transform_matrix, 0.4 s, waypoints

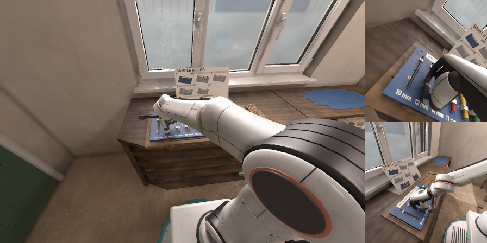R 554 177 41, 0 0 -100, 100 -2 0, 0, tips 25 51 154, 26 80 157, 9 64 89, -15 61 79, -32 59 72. Base. Head -7 42. Camera 24 147 578, 74 -9 -67, -12 -99 0
matrix: 0.023 1.000 -0.001 0.554 1.000 -0.023 -0.005 0.177 -0.005 -0.001 -1.000 0.041; gripper: 0.000; thumb: 0.025 0.051 0.154; index: 0.026 0.080 0.157; middle: 0.009 0.064 0.089; ring: -0.015 0.061 0.079; little: -0.032 0.059 0.072
base: 0.000 0.000 0.000
head: -0.122 0.733

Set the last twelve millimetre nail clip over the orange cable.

matrix: 0.024 1.000 -0.002 0.554 1.000 -0.024 -0.005 0.176 -0.005 -0.001 -1.000 0.041; thumb: 0.025 0.054 0.153; index: 0.026 0.077 0.156; ring: -0.014 0.061 0.079; little: -0.031 0.059 0.072
head: -0.122 0.732
